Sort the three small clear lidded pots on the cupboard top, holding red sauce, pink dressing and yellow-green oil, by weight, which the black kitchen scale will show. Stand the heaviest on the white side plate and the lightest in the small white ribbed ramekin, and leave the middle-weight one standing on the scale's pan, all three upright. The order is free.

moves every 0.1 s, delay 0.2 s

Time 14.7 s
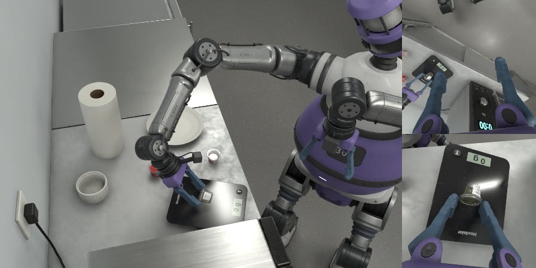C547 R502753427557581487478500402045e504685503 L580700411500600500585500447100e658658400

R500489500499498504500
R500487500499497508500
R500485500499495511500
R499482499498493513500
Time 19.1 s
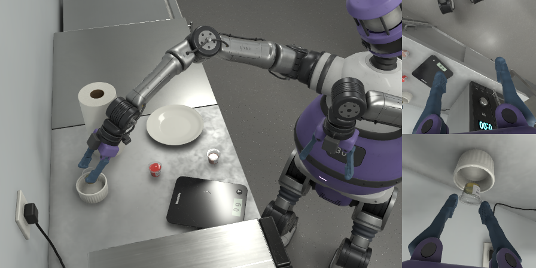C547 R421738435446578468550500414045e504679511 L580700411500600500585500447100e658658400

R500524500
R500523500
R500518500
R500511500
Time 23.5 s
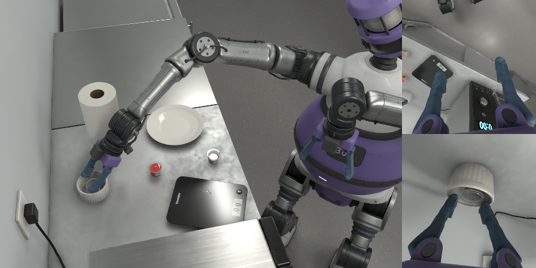C547 R421747435446578469550500414046e503682510 L580700411500600500585500447100e658658400

R500497500
hold
hold
R505493502500500499514
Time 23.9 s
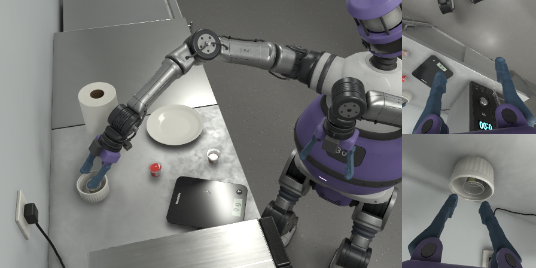C547 R421744435446578469550500414046e503681510 L580700411500600500585500447100e658658400

R512487505501499498500
R525488511502499497500e502483522
R536494515502499497500
R542498518502498497500
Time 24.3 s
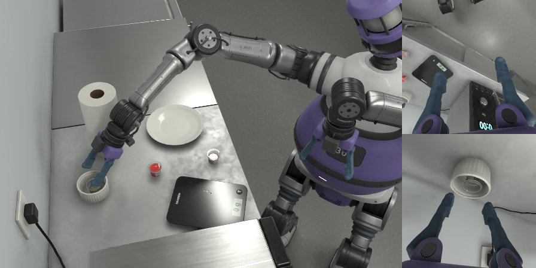C547 R427740438448580469551500414060e504676515 L580700411500600500585500447100e658658400

R546501518503498496500
R547503519503499495500
R546504519503498495500
R546504519503498496500
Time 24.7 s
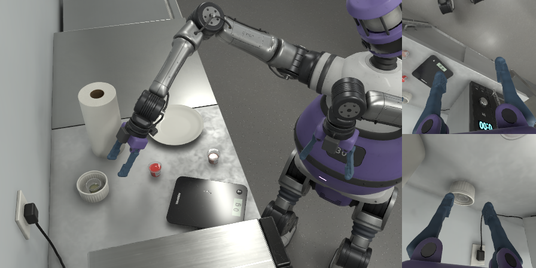C547 R447740445453583471553500415060e507667529 L580700411500600500585500447100e658658400

R544504518502499496500
R535503515502499497500
R524502510
R513502505
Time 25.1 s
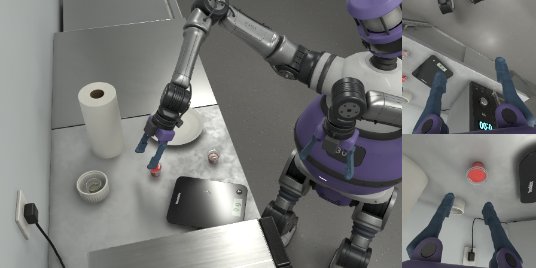C547 R465741453458586472555500417060e511663539 L580699411500600500585500447100e658658400

R505501502
hold
hold
R500500500
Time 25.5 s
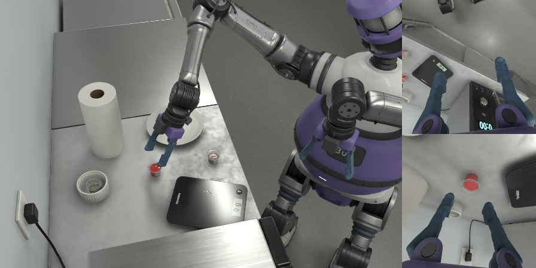C547 R469741454458587472556500417060e512662541 L580700411500600500585500447100e658658400

hold
R500502500
R498509499
R496518498
R495521498
R496519499
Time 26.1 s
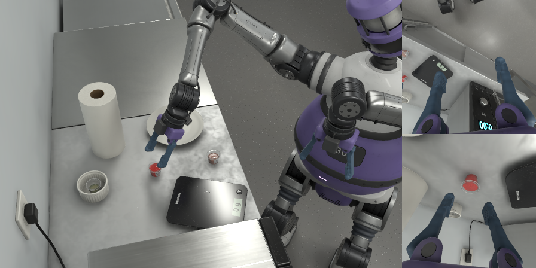C547 R468744454458587473555500417060e510663539 L580699411500600500585500447100e658658400

R497514499
R498508499
R499504499
hold
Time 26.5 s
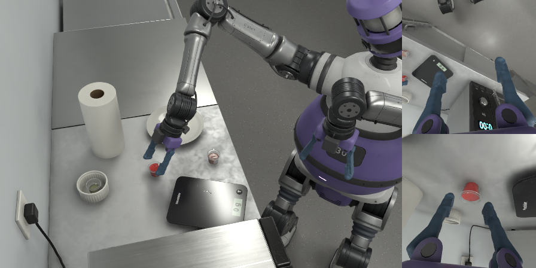C547 R467752454458587473556500417060e509665536 L580700411500600500585500447100e658658400

R500501500
R500500500500500500482
R500500500
hold
hold
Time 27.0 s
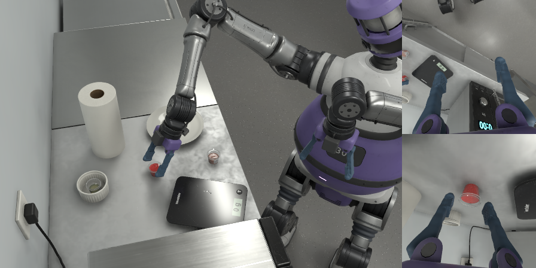C547 R466752453458587473556500417060e509665536 L580700411500600500585500447100e658658400

hold
hold
R500499500
R500493500
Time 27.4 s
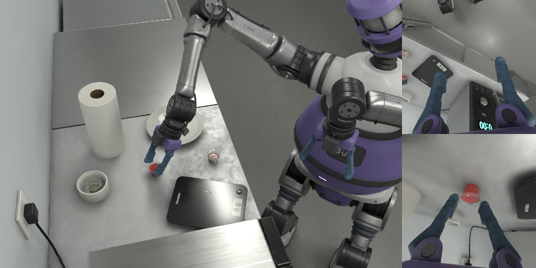C547 R466752453458587473556500417044e509665536 L580700411500600500585500447100e658658400

R500484500
R500475500
R500471500
R500476500
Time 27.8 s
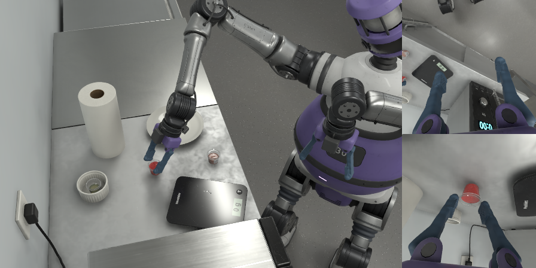C547 R466747453458587473556500417044e510664538 L580700411500600500585500447100e658658400

R500484500
R500491500
hold
hold
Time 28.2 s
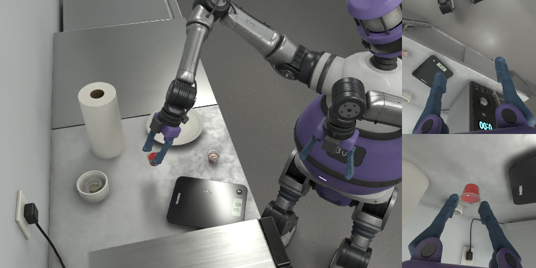C547 R466738453458587473556500417044e512662540 L580700411500600500585500447100e658658400

hold
R508500493500498500500
R517500486500496500500
R525500479500493500500
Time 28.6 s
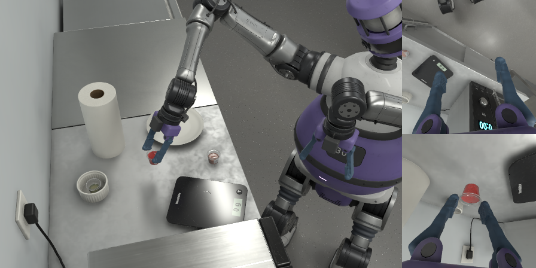C547 R467738453459587472556500417044e512661539 L580700411500600500585500447100e658658400

R530499474500491500500
R534499471500490500500
R537499469500489500500e499500482
R537499469499489500500e495507483
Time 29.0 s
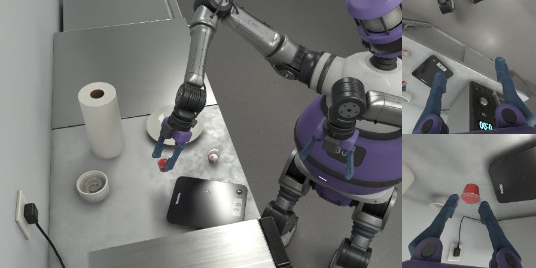C547 R478737443462587468565501424044e513658532 L580700411500600500585500447100e658658400

R536501470499489499500e493510483
R536505470500489499500e492513479
R533511472500490500500e494513477
R523517480499494500500e497509479
